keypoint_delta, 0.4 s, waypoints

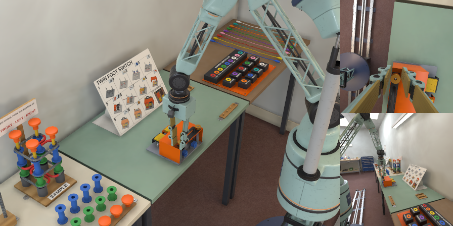R 51 1314 1578, 1 100 0, -81 0 58, 32. Base. Camera 1443, 1 59 81, 100 -1 0

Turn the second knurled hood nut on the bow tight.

R523500529499500500499500500 B500500500
